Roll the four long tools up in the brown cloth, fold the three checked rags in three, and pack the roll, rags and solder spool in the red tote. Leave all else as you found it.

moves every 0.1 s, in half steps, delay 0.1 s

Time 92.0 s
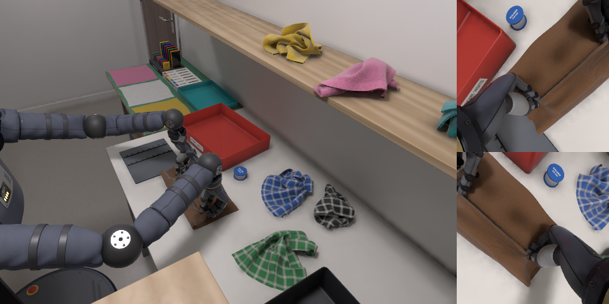C538 R480693416457587475565549558000t513542624i521551626m503552625r488549622l472551610e440644348 L454692461456586475418450473000t516459625i524449626m509448626r490458557l478459551e377655482

R500494498t502485500i500517500m501514500r500515501 L498494500t498514500i500484500m498486499r500502507l501502507
R500492500t501484501i500514499m501514501r500510499l501507499 L500492500t498516501i500485500m498487501r500501505
R500494500t500493501i500507500m501510501r500505499l501505500 L500494500t499507501i500492501m498490501
R500496502t500499500m501507501r500502499l501504500e502490500 L502496500t500501500i500499500m498493501r500500502l500500501
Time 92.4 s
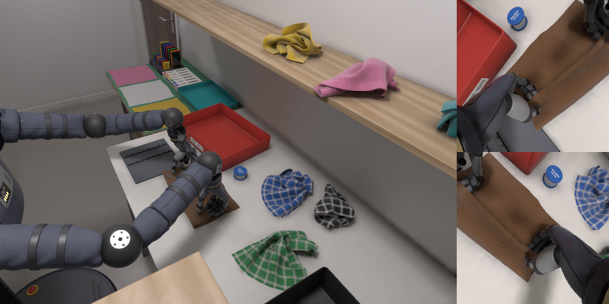C538 R480691416457587475565549558024t515527624i521567625m504566625r487565622l472565609e440643347 L454691461456586475418450473024t515473624i524433625m506435624r490460565l479461559e377654482

Rt500501500i500499500
Ri500498500m500503501 Lm500497501
Ri500498500m500501501 Lm501499501
Rm500500501 L500500500
R500500500i500499500 Lm501500501
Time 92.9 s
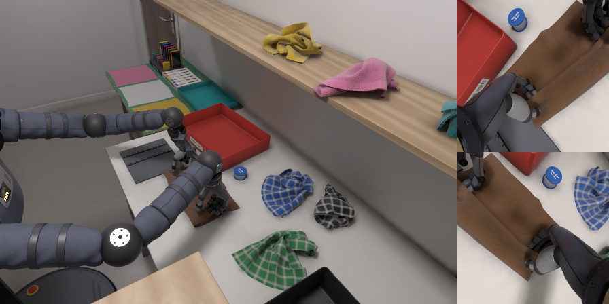C538 R480690416457587475565549558025t515528624i521566625m505569625r487567622l473569609e441642347 L454691461456586475418450473024t515472624i524434625m506432625r490460566l478461559e378654482

R502496502m499499500 L502496502m501500501
R507490503 L507490503
R509482506m499498500 L511482506m500502500
R510476508m500498500 L512476508
R507472505502500498500m500498500 L507472505501500496500
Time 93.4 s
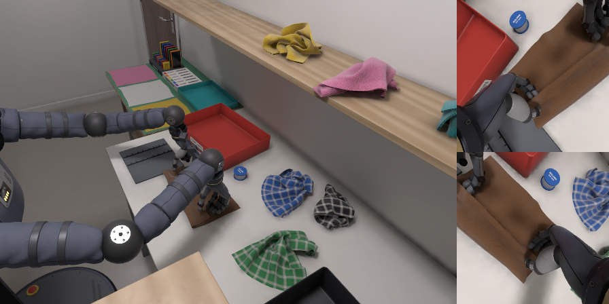C538 R482688416457587475565549558024t515528624i521566625m504568625r487567622l473569609e441641349 L455689462456586475418450473024t515472624i524434625m506432626r490460566l478461559e379652481

R502474502503500493500 L502474502503500493500
R500476500506500489500 L500476500506500491500
R500478498506500489500 L498478498508500488500
R497482496506500491500 L496482499506500489500
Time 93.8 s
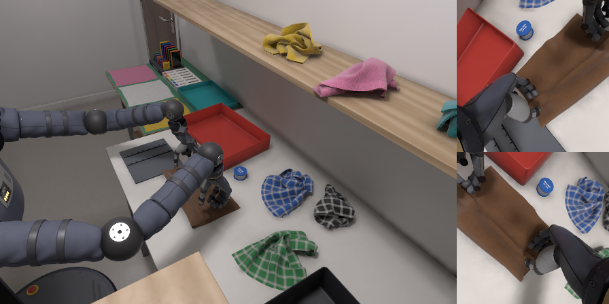C538 R483683417461589477567544559024t515528624i521566625m504566625r487567622l473569609e441639348 L456683463460589477415455472024t515472624i524434625m506433626r490460566l478461559e379650482

R496486499506500491500 L495486497504500491500e489498516
R495490497504500491500 L495490497505500493500
R495492497503500493500 L497492496503500493500
R495494497503500495500 L498494498503500495500
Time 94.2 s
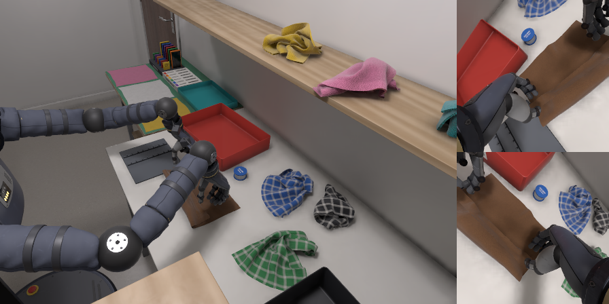C538 R482680417468593481570537561024t515528624i521566625m504566625r487567622l473569609e442639342 L456680463467593481412463470024t515472624i524434625m506433626r490460566l478461559e376650486

L498496500501500496500
R500500500502500498500
L498500500500500500500
hold
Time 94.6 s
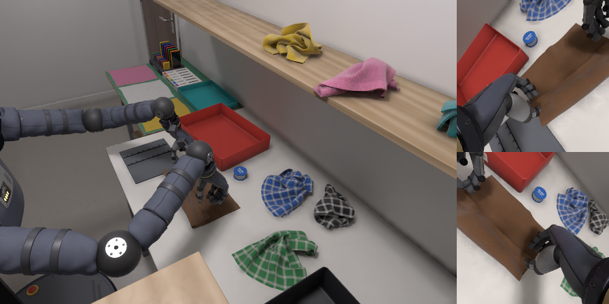C538 R482679417470594483571534562024t515528624i521566625m504566625r487567622l473569609e442639340 L456679462470594482411466469024t515472624i524434625m506433626r490460566l478461559e375651487

hold
R502500502t500498500i500502500m500502500r500502500l500502500 L504500501502500498500t500502500i500498500m500499499
R507500505501500496500 L507500503503498495500
R512498508505500493500 L511500504505498493500m500499500
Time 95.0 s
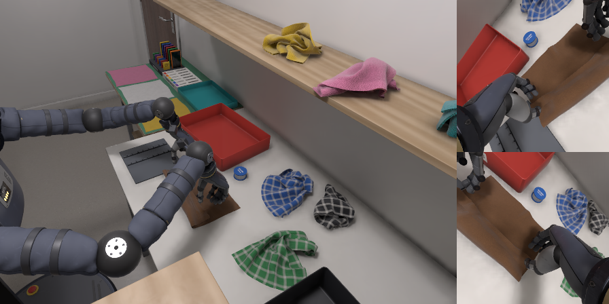C538 R483679417471594483571533562025t515527624i521567625m504567625r487568622l473569609e442640340 L456679463471594483411467469025t515473624i524433625m506433625r490460566l478461559e375651487

R514500508506500491500 L515500505506500491500
R516502509506500489500 L518500509506500489500
R518502509506498489500 L520502508506498489500
R520502510508498488500 L518504511508498488500
